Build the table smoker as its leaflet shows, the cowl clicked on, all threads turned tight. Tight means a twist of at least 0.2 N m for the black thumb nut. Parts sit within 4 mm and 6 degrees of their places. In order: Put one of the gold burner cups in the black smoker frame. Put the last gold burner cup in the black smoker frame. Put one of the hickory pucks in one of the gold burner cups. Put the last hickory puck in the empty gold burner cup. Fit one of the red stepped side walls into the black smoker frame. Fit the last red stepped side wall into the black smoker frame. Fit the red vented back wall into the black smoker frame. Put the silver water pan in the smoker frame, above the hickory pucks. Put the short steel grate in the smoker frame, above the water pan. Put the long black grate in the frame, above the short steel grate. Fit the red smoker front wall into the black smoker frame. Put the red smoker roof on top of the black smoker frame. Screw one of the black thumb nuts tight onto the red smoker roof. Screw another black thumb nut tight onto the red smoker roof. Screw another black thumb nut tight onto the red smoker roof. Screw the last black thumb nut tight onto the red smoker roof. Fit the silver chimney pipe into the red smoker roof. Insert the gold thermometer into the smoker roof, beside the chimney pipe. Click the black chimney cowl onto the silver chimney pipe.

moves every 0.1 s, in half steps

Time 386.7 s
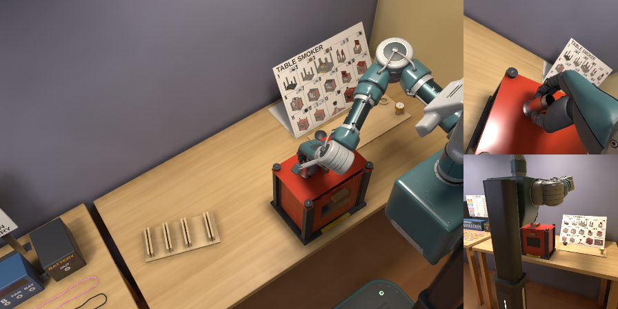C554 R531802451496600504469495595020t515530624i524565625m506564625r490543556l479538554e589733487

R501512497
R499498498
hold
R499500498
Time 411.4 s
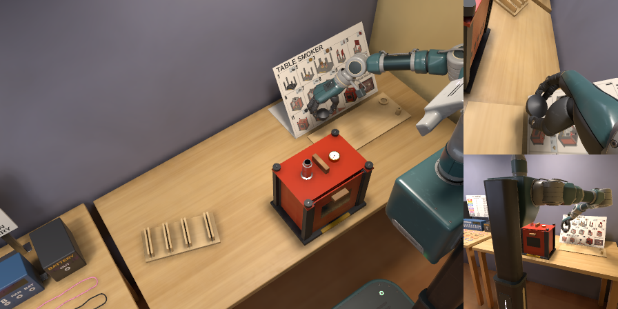C554 R555827528499600500401499486039t515520624i524575625m506574625r490541557l479540552e648754500

R494390475t502522495i499487498m500490497r499501499
R490394466t502525493i499487497m500489496r500502499l500501499
R488400455t502527493i498485497m500488497
R482404442t502526493i498486497e505450497
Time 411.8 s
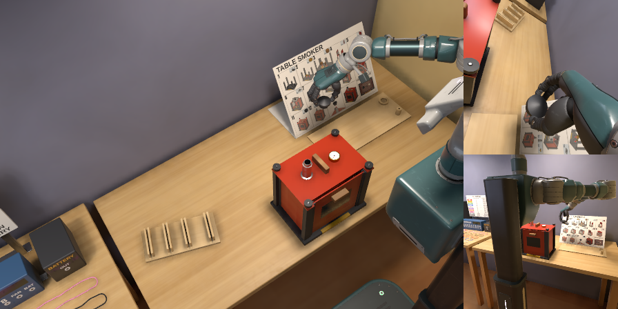C554 R553805522499600500401499486039t515520624i524574625m506574625r490543556l478541551e652743500

R478412431e500446496
R474424417
R473436408t502525494m500489497
R471452402499498498500
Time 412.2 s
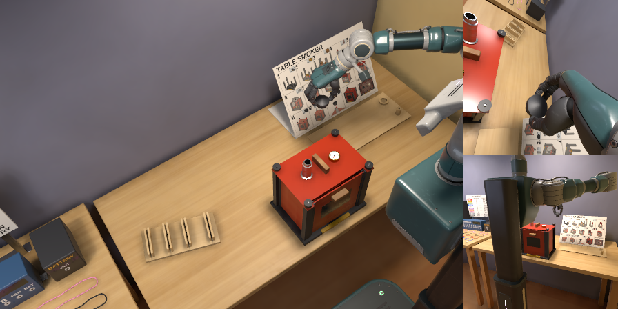C554 R548789506499600500401499486039t515520624i524574625m506574625r490543556l478541551e652733499

R469462399t502523494i499487498
R467472396m500490497e467464497
R467480393t502522494e463458495
R466488391t502522495i498488498e456462495
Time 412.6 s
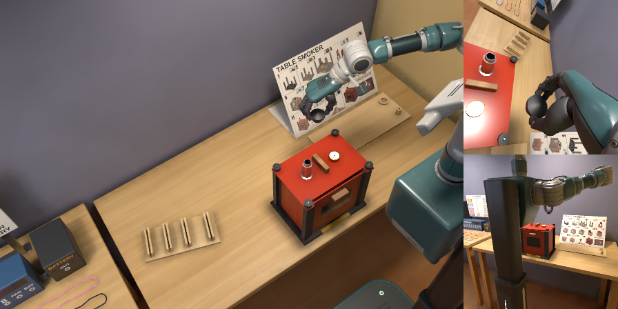C554 R541782485500600500401500486039t515520624i525574626m506574625r490543556l478541551e645724498

R466494391t502521495m500491497
R467500393t502520495
R470504396i499489498m500491498
R472506407
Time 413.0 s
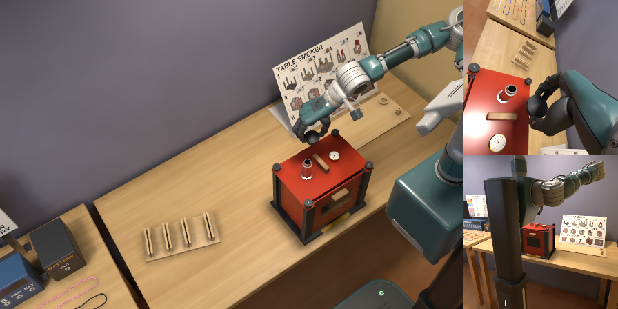C554 R534782463500600500401500486039t515520624i524574626m506574625r490543556l478541551e633718497

R477508422t502521495
R485512446
R492512465e474490493
R497508481e485494495
